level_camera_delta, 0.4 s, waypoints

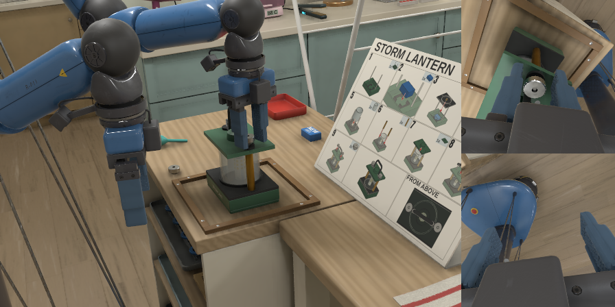R -165 379 720, 1 100 0, 10 0 -99, 94. L 7 391 957, 0 100 0, -79 0 -61, 35. Base. Camera 539, -3 40 92, 100 8 0

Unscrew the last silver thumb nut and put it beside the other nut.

R500500500 L492500499500609500500 B500500500
